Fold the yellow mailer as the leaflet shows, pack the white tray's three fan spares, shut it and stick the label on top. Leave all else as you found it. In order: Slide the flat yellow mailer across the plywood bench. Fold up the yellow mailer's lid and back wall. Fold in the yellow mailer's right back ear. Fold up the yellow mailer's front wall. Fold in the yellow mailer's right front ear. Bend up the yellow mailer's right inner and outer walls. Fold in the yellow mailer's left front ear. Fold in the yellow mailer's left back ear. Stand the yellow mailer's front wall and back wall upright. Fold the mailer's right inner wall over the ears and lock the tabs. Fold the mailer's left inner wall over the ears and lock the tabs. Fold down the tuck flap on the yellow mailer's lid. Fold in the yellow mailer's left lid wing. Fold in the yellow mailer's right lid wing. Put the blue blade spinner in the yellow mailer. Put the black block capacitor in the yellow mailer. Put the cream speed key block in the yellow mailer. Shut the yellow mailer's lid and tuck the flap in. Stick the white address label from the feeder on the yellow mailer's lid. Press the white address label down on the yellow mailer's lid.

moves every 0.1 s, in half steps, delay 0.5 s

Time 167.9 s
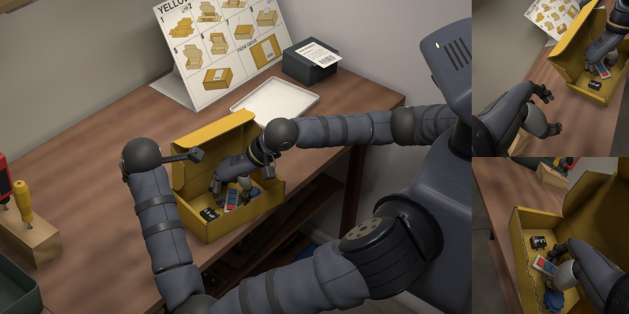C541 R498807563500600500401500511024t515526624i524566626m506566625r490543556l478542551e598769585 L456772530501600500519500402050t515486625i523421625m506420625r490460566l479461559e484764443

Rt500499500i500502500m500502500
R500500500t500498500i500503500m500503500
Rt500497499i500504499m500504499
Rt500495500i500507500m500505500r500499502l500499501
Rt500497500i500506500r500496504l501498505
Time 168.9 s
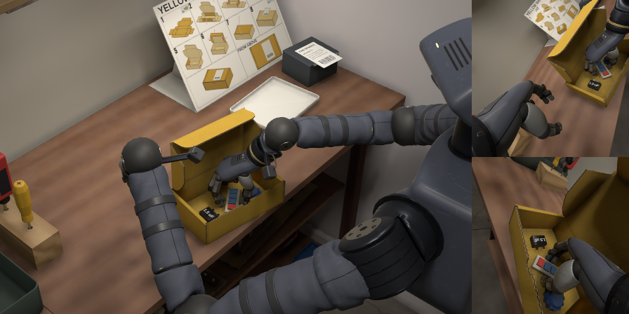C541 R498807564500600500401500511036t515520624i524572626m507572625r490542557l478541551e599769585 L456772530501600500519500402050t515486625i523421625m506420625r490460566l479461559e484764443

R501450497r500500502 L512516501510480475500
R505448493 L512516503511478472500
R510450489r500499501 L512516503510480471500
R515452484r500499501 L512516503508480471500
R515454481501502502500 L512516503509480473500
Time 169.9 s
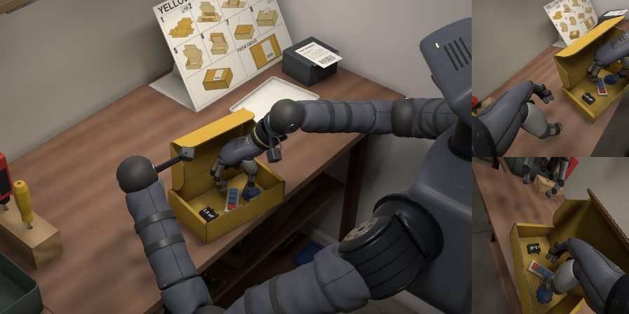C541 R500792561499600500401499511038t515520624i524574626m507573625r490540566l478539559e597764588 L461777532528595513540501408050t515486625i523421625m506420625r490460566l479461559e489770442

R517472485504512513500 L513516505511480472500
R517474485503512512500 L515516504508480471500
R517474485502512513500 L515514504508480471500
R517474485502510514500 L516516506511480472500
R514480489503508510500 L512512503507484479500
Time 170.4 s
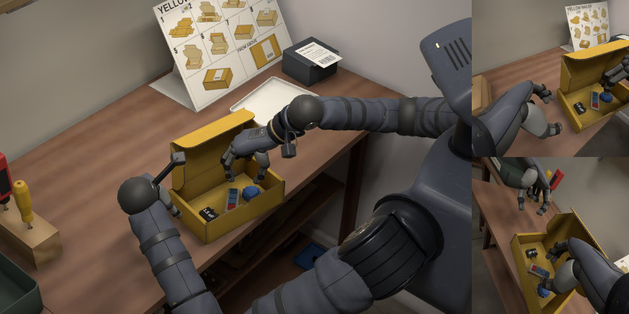C541 R505781556490599502403489520038t515520624i524574626m507573625r490540566l478539559e599764589 L465781533547584529557497418050t515486625i523421625m506420625r490460566l479461559e494777440

R508490494 L505506502504492489500
hold
R498500501500500500500
hold
R498488501497506495500t500497500i500503500m500504500 L506502504
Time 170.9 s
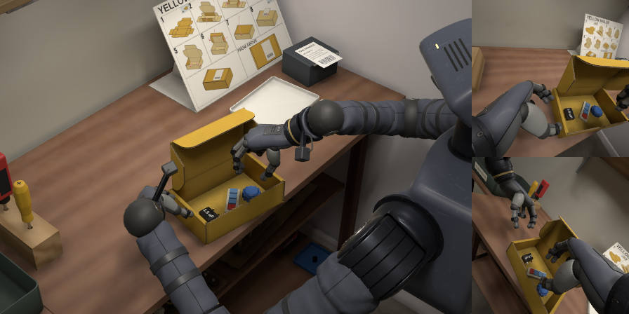C541 R509774552478597507407477529038t515520624i524574626m507573625r490540566l478539559e601766588 L470785535559566546569488429050t515486625i523421625m506420625r490460566l479461559e502784439

R496466502491518486500 L513510514
R494450501489526481500 L518516518
R494446501487530477500 L513518514
R495446498487530477500e430446487 L511514510
R495446498487528477500e439426498 L511512508
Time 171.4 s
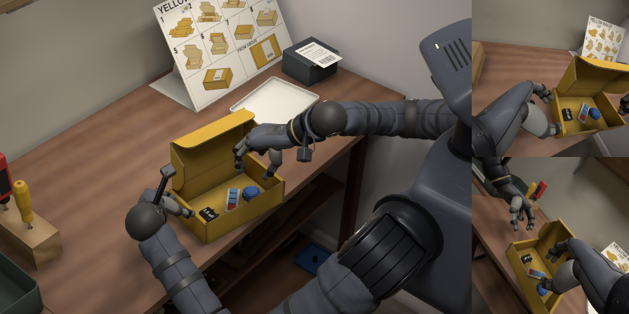C541 R510773552478597507408476531038t515520624i524574626m507573625r490540566l478539559e600766588 L470785535560564548570486430050t515486625i523421625m506420625r490460566l479461559e504786439

R492446506487528477500e449414505 L511512508
R486446513487528477500e460406508 L508514507
R473454531489524481500e477402516 L507514505
R453468558491518486500e492404520 L506510504
R437484581494510492500e503408521 L504508503
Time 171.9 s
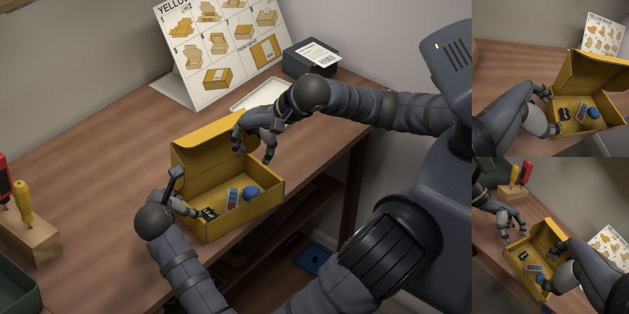C541 R509760552496600499416497554044t514517624i524577626m507577625r490540566l478539559e584757585 L474789539560564548570486430050t515486625i523421625m506420625r490460566l479461559e506787440

R433494590e501430511 L502508504
R429512583e491468495 L501510502
R428534566501500502500 L503510501
R445548542 L503512501
R477550516
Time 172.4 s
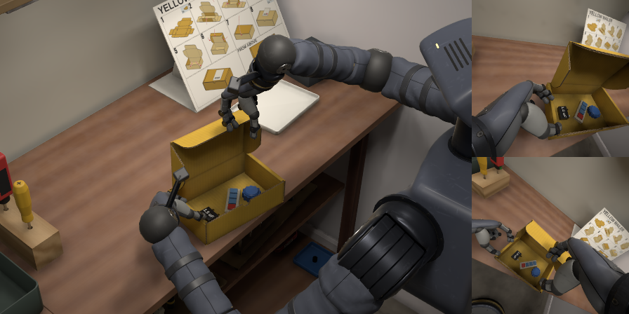C541 R502749560512599488430517570044t514517624i524577626m507577625r490540566l478539559e576733588 L476792540560564548570487430050t515486625i523421625m506421625r490460566l479461559e508788440

R498546496
R507544492 Li498498500
R514540482 L503510501i498498500
R525534470
R532532460 Li498498501
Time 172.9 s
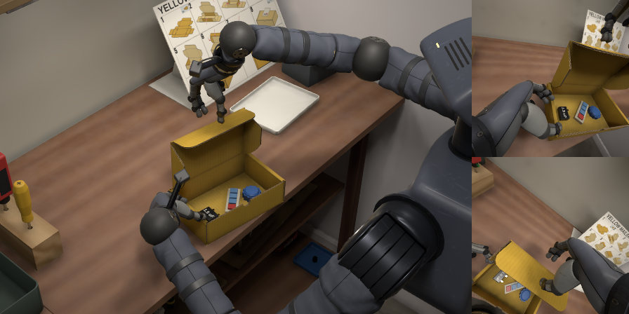C541 R486755577513598487431519570045t514517624i524577626m507577625r490540566l478539559e572724586 L475792540559564549570488430050t515486625i525422625m506421625r490460566l479461559e509789440

R535536457501500502500 Li498497501
R532538460504500503500t501501500
R531544463504500503500e517526507 Li498497500
R524538471503498501500e512516506
R511522486i499498499e505510502 Li497497500
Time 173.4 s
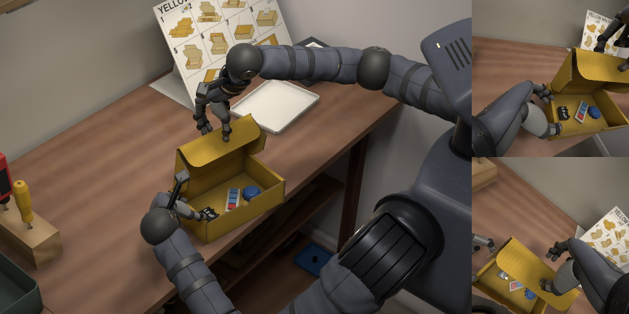C541 R490764572512598487431517570045t515517624i524577626m507577625r490540566l478539559e575731587 L476792540559564549570488430050t515486625i525422625m506421625r490460566l479461559e509789440

R503510496i499498499
R500506500499500498500i499498500
R498506501t500503500i500499500
Rt500508499i500497500m500496499r500500499 Li497497501
R503512496504500505500t500509499r500500497l501501498
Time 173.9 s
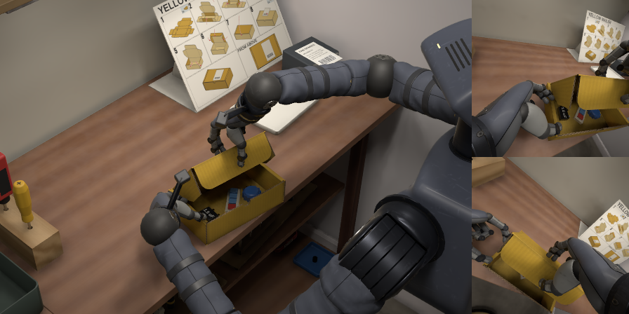C541 R497773563509599491430513571047t516515624i524578626m507578625r490540566l478539559e579737589 L476792540559564549570488430050t515486625i524421625m506420625r490460566l479461559e509789440

R513524489517500516500
R520534481525500524500t500507499i500497500r500500497l501501498 Li498496500
R522538481527500525500r500501498l500501498
R521538483527500525500r500501498l500500498
R517540485526500525500r500501498l500500498
R517542485526500527500t500503500i499498500m499498500r500501498l500501498e509526496 Li498496500
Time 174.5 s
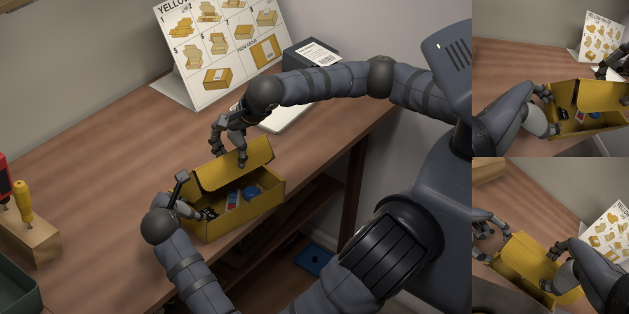C541 R498773562508599492430511571046t515516624i524577625m506577625r490540565l478539559e580738589 L476792540559564549570488430050t515486625i524421626m506420625r490460566l479461559e509789440

R517542485528500526500t499501500i499499500l500501499 Lm501501500
R514534487520500519500t499500500m500499500
R506520495509500509500t499500500i500499500r500499501l500499501
R502508499r500499502l501499502
Rt499503500i500497500m500496500 Lm500501501
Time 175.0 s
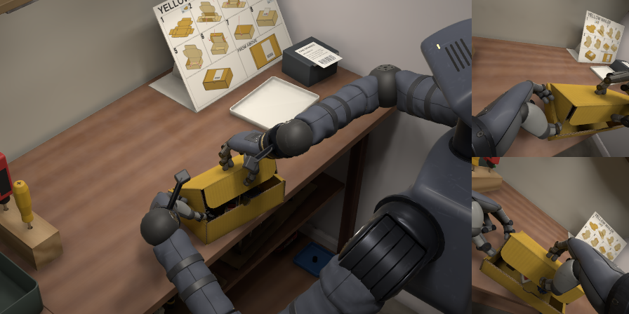C541 R502781558484597516432477569043t516519624i524577625m507577625r490541561l479540555e584746590 L476792540559564549570488430050t515486625i524421626m506420625r490460566l479461559e509789440

Rt499505499i499496499m500495499r500500499l500500499
Rt499506499
R501506497498500496500t499505499m500496499r500501498l500501498 Li497495500
R505510491494502492500t499504500i500498500r499501498
R504514489487502486500t500502500
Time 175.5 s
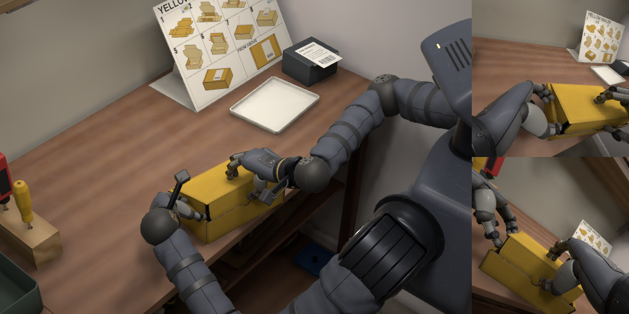C541 R504787555470591530437458565046t516517624i524578625m507578625r490541561l479540555e584750589 L476792540559564549570488430050t515486625i524421625m507421625r490460566l479461559e509789440

R500518496480500481500i500499500m500498499
R498520501479500479500t500496500i501501500m500499500r500497505l500499502 Lm501500500
R497520504482500482500i501501501
R497516504489500490500
R498502501500500500500i500501501r500500502l500500502 L498502501500500500500t501498500i497495500
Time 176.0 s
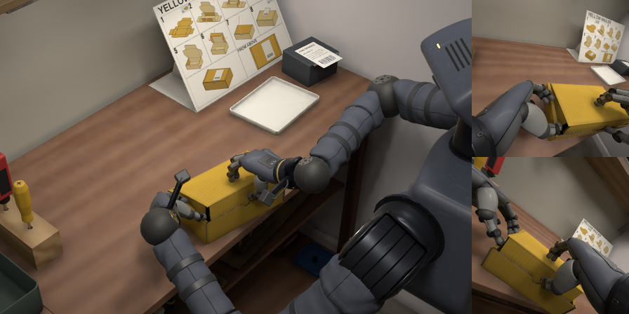C541 R505788554473592529436460566041t515521624i523576625m507578625r490542559l479541554e584750588 L476792540559564549570488430050t515486625i524421625m506421625r490460566l479461559e509789440

hold
Rr500501501 Li498496500
Rr500501501l501500502 L501504502
Rr500501501
Rr500501501 Li499497501
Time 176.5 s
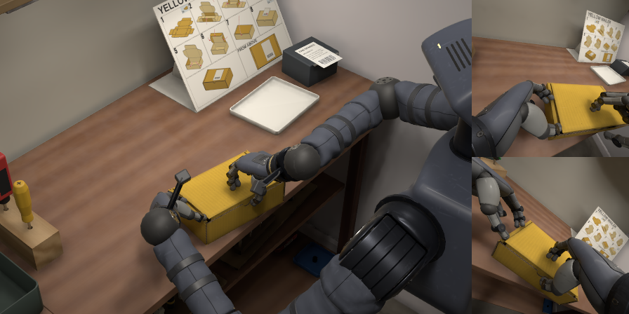C541 R505792553486598514432480570044t515518624i524577626m507578625r490539563l478540555e585752588 L476792540559564549570488430052t514487625i524420625m506420625r490460566l479461559e509789440

R496506502496500497500r500500501l500499501 L501508502496500497500i500498501
R496512502493500495500 L501516502494500496500
R496512502493500495500 L501518502
Ri500499499 Li499497500m499500500
L504516503
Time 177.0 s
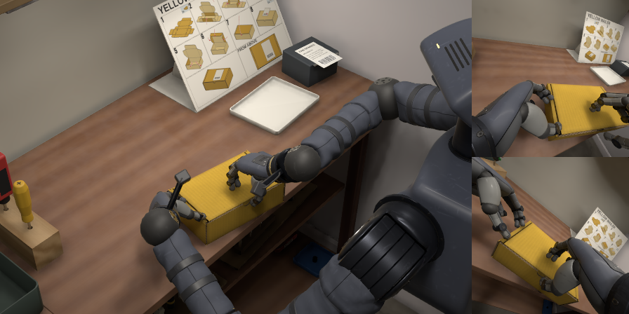C541 R505791553485598516432478570044t515517624i524577626m507577625r490540565l479540558e584752588 L475792540559564549570489430050t515485625i523419625m506421625r490460566l479461559e509789440

L504516503
Lt500501500
R500506509500494500500m500501501 L505516502494498496500
R499506521500488500500 L508516503494490496500i498498500
R499504530499484498500 L510516502495484498500i497498500
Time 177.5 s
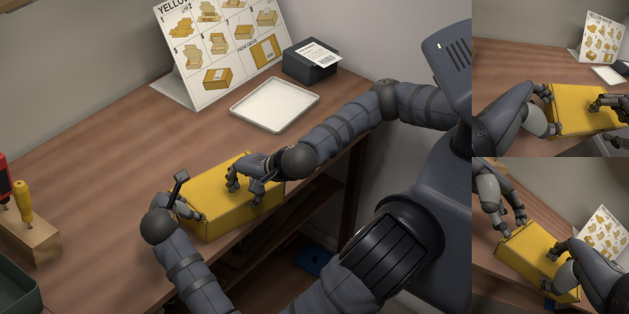C541 R505792553487598513432482571044t515517624i524577626m506577625r490540566l478539559e585752588 L475792540559564549571488430050t515485625i524420626m507421625r490460566l479461559e508789440

R499502530499482498500 L510516502496484497500
R497502530500482500500 L510516502496484497500
R497502530500484500500 L507516501494484496500i496500500
R498502523500488500500t498502501 L504514500494488496500
Li496502500
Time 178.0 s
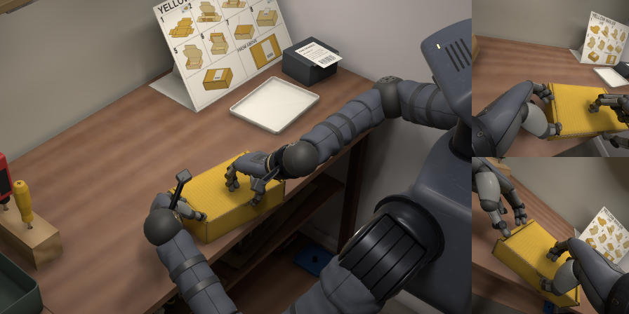C541 R505793555487598512428482567044t516517624i524576625m506576625r490540566l478539559e587752589 L476792541557564552574488434051t515486625i525420625m506421625r490460566l479461559e510790440

Li496502500
Rt498504499 Li496503500
Rt498504499m499501500
R499502503i500499500m500498500 Li495503500
R505474511t499502500i500491501m500489500e508480512 Li495504500
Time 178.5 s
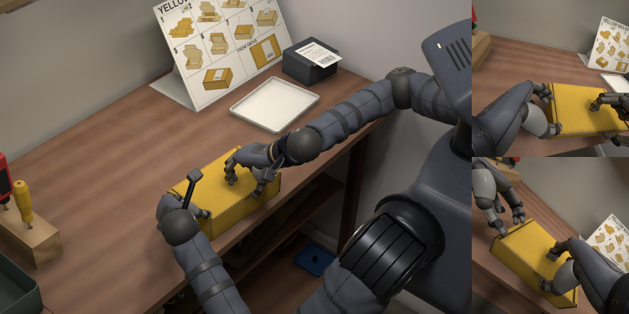C541 R505793561485598510419482556047t516514625i524576625m506577625r490540566l478539559e594749595 L478792541550564559582488444052t515486625i525418625m506421625r490460566l479461559e515793439

R516436523t500501500i500489501m500488500e518460523 L501516497
R529428546505504506500t500504500i500501500m500500499e539460530 Li496504500
R539454568511510513500t501513498i500498498m500498498r500500498l501500499e562478532
R546480586515514517500t500501500i500500499m500499500r500501500l501500500e578492529 Li496505499
R547494593518514518500t500504500i500496500m500496501e585498524
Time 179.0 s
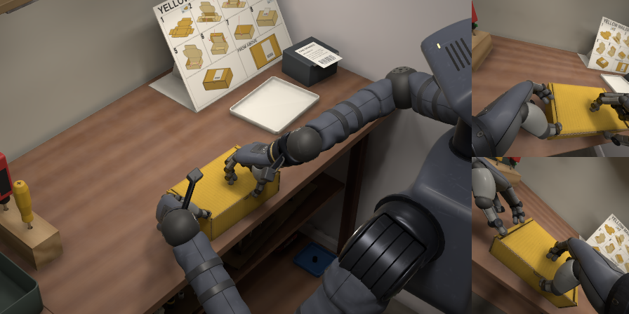C541 R505791562486598510419482556043t515516625i524574625m506574626r490540566l478539559e595748596 L477792541550563559582488444051t515486625i524419626m506421625r490460566l479461559e515793438

R547500593518514518500t500502501m500497501r500500501l500500501e587498518 Li496506499
R548500590518514518500i500497500m500497500e586502512
R548498590518514518500t500505500i500497500e581498507 Li496506500
R546500591520514519500t501511497i499495499m500494498r500500499l500500499e580498504 Li495507500
R546502591520514519500t500501500i500500501m500499500l501500500e575498499
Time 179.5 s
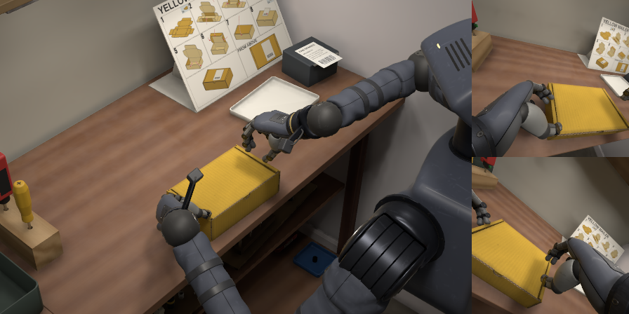C541 R514780579477595520426469560031t515523624i524568625m506568625r490540566l479539559e607742602 L477792541550563559582488444051t515486625i524419625m506421625r490460566l479461559e515793438

R548502590518514518500t500507498i500498499m500497499e572498496
R551502591517514516500t499496501i500501500m500502501l500500501e566494495 Li496508499
R550506589519512515500t499498501
R552510588518512514500
R555514587517512512500
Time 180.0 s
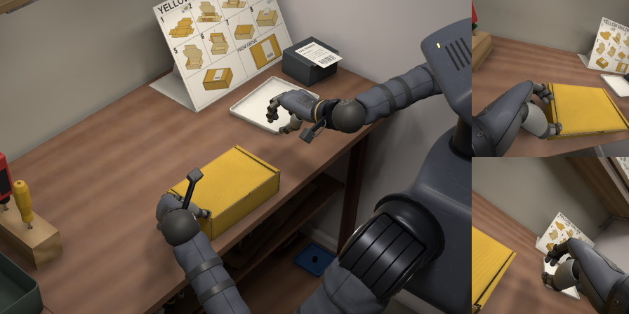C541 R527779604465585540441447561016t516532623i523563625m506562624r490540566l479539559e629741605 L477792542550563559582488444051t515486625i524419626m506421625r490460566l479461559e515793438

R557514586517510512500 Li496508499
R558518583517510512500r500500501e536492492
R558520583516510510500
R558518583516510510500
R558520583516510510500
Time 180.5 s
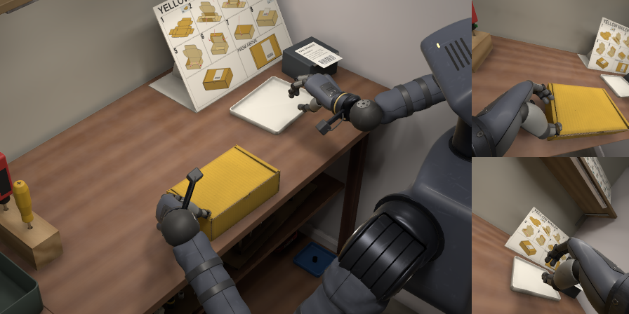C541 R541780628459572556457430557020t515529624i523564625m506564625r490540566l479539560e646741603 L477792542550563559582488444051t515486625i524420625m506421625r490460566l479461559e515793438

R558520583516510510500 Li497504500
R558518583516510510500
R558520583515510508500e494506501
R544526583512508507500 Li497503500
R524532586512506507500
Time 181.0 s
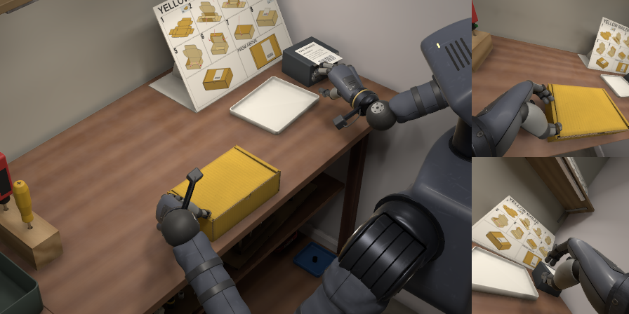C541 R557784651458558570469419549020t515529625i523564625m506564625r490540566l479539560e656740600 L477792541550563559582488444049t515486625i523423625m506421625r490460566l479461559e515793438

R510528562 Li497503500
R501512526 Li497502500
R499500503500502500500
Li498501500
R496502500 Li498501500
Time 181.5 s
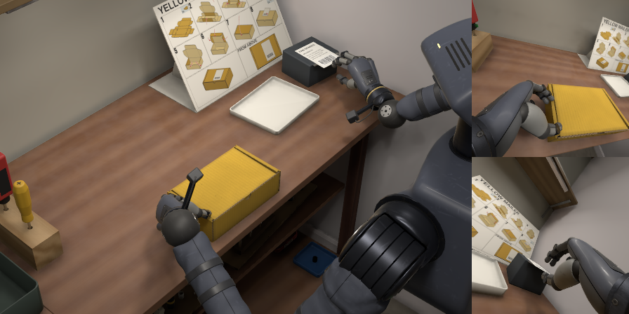C541 R571789674460544580480410540020t515529625i523564625m506564625r490540566l479539560e655742600 L477792541550563559582488444050t515486625i523422625m506421625r490460566l479461559e515793438

R491502513 Li498501500
R483502530
R478500542 Li497500500
R478500542 Li497500500
R483500530
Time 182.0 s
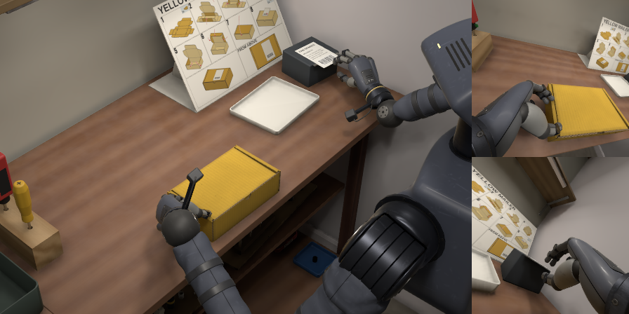C541 R572792680460542582482409538020t515529625i523564625m506564625r490540566l479539560e651746600 L477792541550563559582488444050t515486625i524422625m506421625r490460566l479461559e515793438

Li497499500
hold
hold
Li497499500
Li497498500
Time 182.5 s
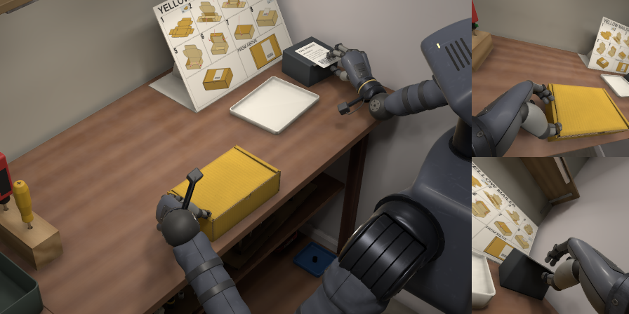C541 R568792688460542582482409538020t515529625i523564625m506564625r490540566l479539560e645749601 L477792541550564559582488444050t515486625i524422625m506421625r490460566l479461559e515793438

hold
R496504500
hold
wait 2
Rt500506500i500497501m500495500 Li497498501
hold
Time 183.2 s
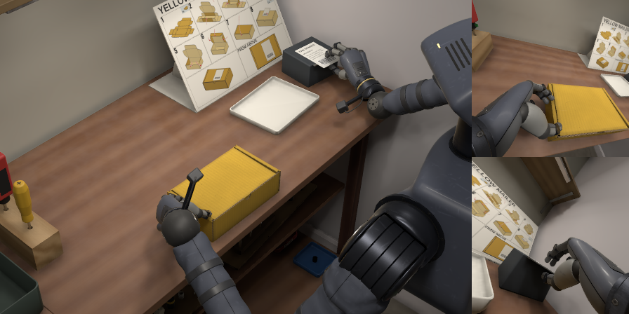C541 R568792689460542582482409538020t515529625i523564625m506564625r490540566l479539560e643749601 L477792541550564559582488444050t515486625i524422625m506421625r490460566l479461559e515793438

Rt500506500i500495500m500495500 Li497497501
Rt500505500i500494500m500495500
Rt500505500i500494500m500495500
Rt500505500i500494500m500495500
Rt500505500i500493500m500495500
Rt501508497i500496498m500497498r500500499l500500499 Li497496500
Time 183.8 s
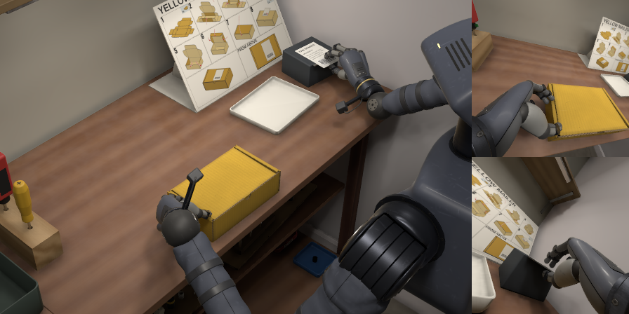C541 R567792689460542582482409538011t515534625i523562626m506560625r490540566l479539560e643749601 L477792541550564559582488444050t515486625i524422626m506421625r490460566l479461559e515793438

Rt502518492i498492496m499492495r500500497l501500497
Rt503527487i497488493m499488492
R498504501t503524488i497486493m499486492r500500497l501501497 Li496496500
Ri497487494r500500497l501500497
Rr500500497l500500498
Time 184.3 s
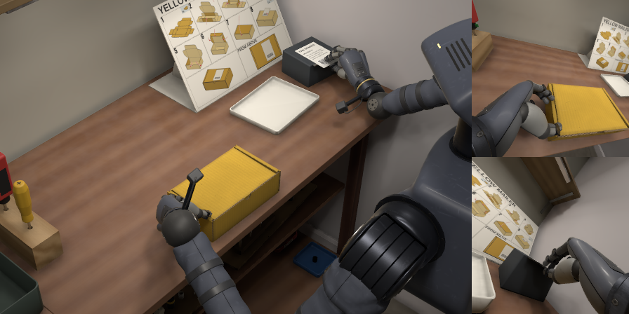C541 R568792689460542582482409538000t515539625i524554627m506554626r490540566l479539560e643749601 L477792541550564559582488444050t515486625i524421626m506421625r490460566l479461559e515793438

Rt502522489r500500497l500500498
Rr500500497l500500498 Li497496500
hold
R497504499r500501498l500501498 L496508497495502498500
R498490496 L492482493494508501500
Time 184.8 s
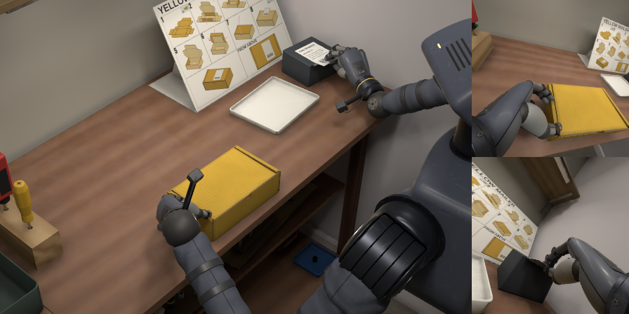C541 R568791689461541582482409537000t516543623i524553625m509554625r490540561l479539555e643749601 L478792541550563559582488444050t515486625i523421625m506421625r490460566l479461559e515793438

R498472496 L487460491495516504500
R501456493m496486492r499501499l500501499 L487460495499522512500i501501500
R504442489 L491476500499526516500i503503500
R506430490 L494490505497526517500
R501426484t503521490r500501499l500501499e533456504 L493496508500526518500
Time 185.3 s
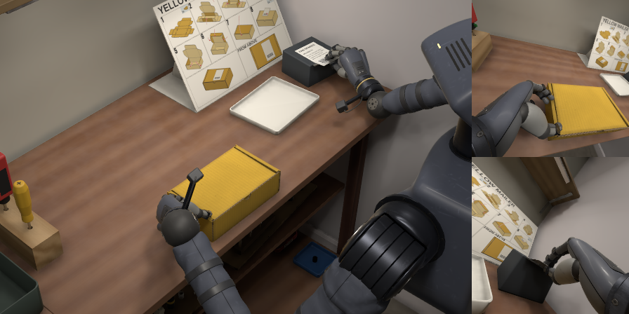C541 R568791689461542582482409538000t516543623i524553625m509554625r490541558l479540552e644749601 L477791540551565557581487442052t515486625i521418625m506421625r490460566l479461559e513792438

R490430465500498500500e535462499 L494500512500528518500
R477442442e530470497 L494500510500526518500
R464466420500496500500 L494498510500526518500
R455488406500494500500 L494498512500526518500
R450500402500494500500 L493498512500526518500
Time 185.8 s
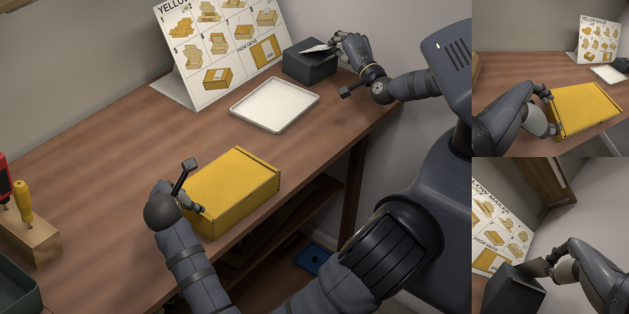C541 R568777687461542582482409538000t516544623i524553625m509554625r490541557l478541551e650743601 L475785540553572545568495427051t515486625i523420625m506421625r490460566l479461559e505787440

R450504402501494502500 L494500512500526518500
R450502402501494502500t504521490i497489495m496485492r500501500 L494498512500526518500
R449500400500494500500e471516505 L495496513500526518500
R448500401500494500500e465518506 L495496513500526518500
R449502403i498487495m500488493e458524505 L497498512498526519500
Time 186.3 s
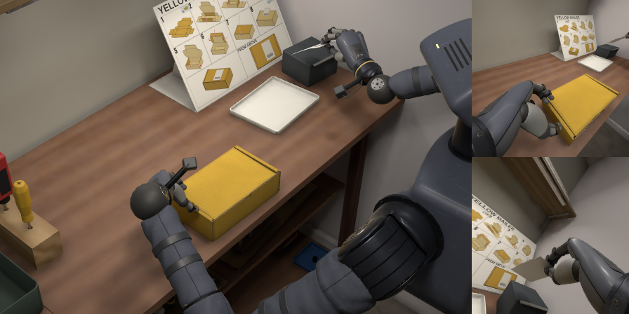C541 R560767668458543580480410538000t516544623i524553625m509554625r490542556l478542551e656737601 L473785543550580532548505412051t515486625i524420625m506421625r490460566l479461559e499782444

R450504402500496500500e453530503 L497498512500526518500
R449500403500494500500e449532500 L498496514500526518500
R447502404500494500500e441534497 L496496515500526518500
R447502404500496500500t502521490i497487494m497487492e430538494 L496496515500526518500
R445504404500496500500e424540490 L498498514500526518500
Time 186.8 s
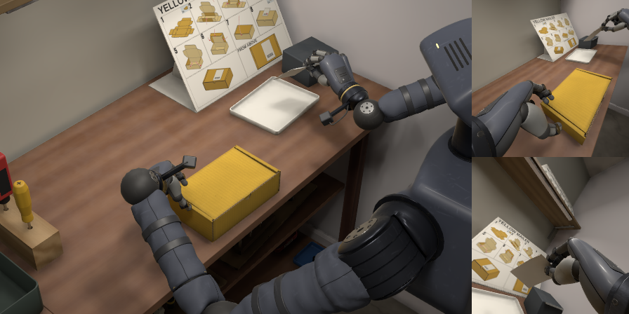C541 R546767641454542578479409536000t515544623i522554625m505552624r490543556l478542551e650741602 L471785546542588520524511403051t515486625i524420625m506421625r490460566l479461559e494776450

R442504404e420540485 L498496514500526518500
R443504405500498500500e416540478 L498494514500526518500
R443504405500498500500e415542470 L498496514500526518500
R443504405500496500500e415538466 L501496515500526518500
R442502404e412534460 L501496515498526519500
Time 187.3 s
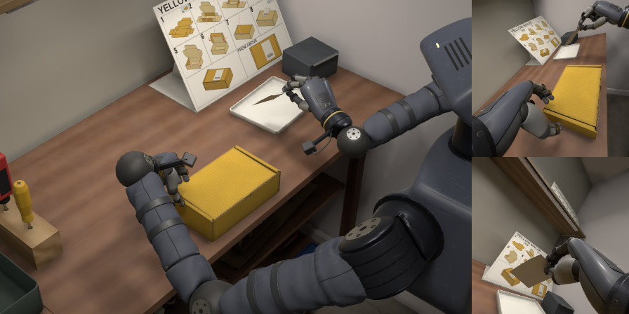C541 R532768615451542576477409536000t516543623i523554625m508552624r490543556l478542551e635750602 L470785549531595511498512401051t515486625i524420625m506421625r490460566l479461559e491770456

R443502405500498500500e416536450 L501494515500526518500
R442504404500496500500e429554432 L501496515500526518500
R443504405e441564420 L501496515500528518500
R451504417 L502496513499524516500
R471500454500498500500 L501496506500512509500
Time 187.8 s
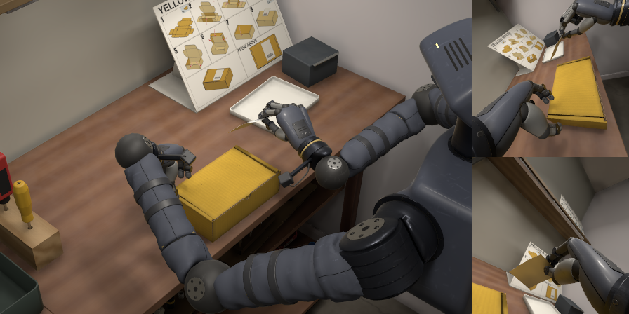C541 R516769590449542575476409535000t516543623i523554625m508552624r490543556l478542551e613761595 L469784553516599505472509404051t515486625i524420625m506421625r490460566l479461559e489765463

R491500486
L501500502500500500500
hold
hold
hold
